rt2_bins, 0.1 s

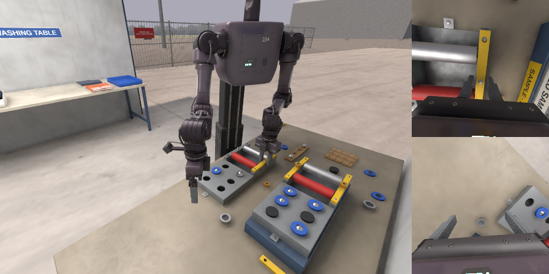R 490 -394 165, 0 0 -100, -93 38 0, 110. L 320 -1 65, 0 0 -100, 90 43 0, 30. Base. Camera 961 -511 619, -84 27 -48, 31 95 0

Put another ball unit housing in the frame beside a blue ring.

0 128 128 128 128 128 128 0 128 128 130 127 128 126 186 128 128 128
